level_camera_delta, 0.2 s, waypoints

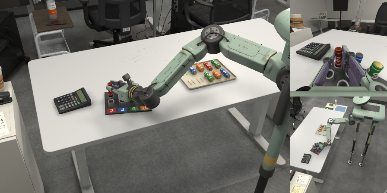R -159 869 1216, -69 25 68, 70 -1 71, 19. Base. Camera 956, -1 61 80, 100 1 0

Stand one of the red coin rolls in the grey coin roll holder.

R500507500500500500490 B500500500
